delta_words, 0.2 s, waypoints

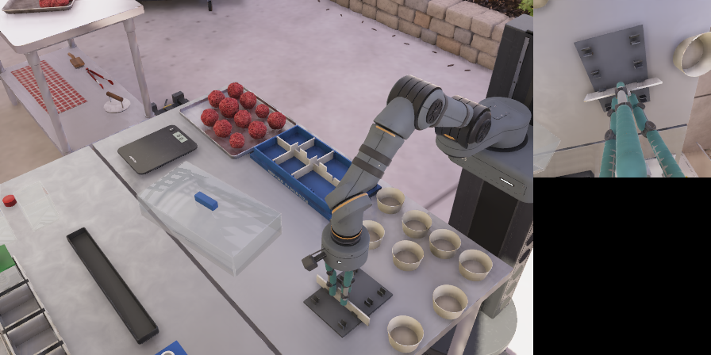R 128 1043 768, 0 100 0, 94 0 -35, 26. Base. Camera 1092, -3 66 75, 100 5 0

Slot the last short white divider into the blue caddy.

R right 0 tipaway 0 close 19
